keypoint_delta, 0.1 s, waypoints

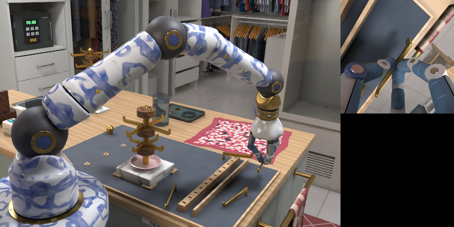R 298 483 973, 11 98 16, 89 -2 -45, 0, tips 0 -10 146, 6 4 144, -4 4 146. Base. Camera 572, 1 34 94, 100 -3 0

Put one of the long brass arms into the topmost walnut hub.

R457464505473502493516499491t500522486i476485481m525484478 B500500500
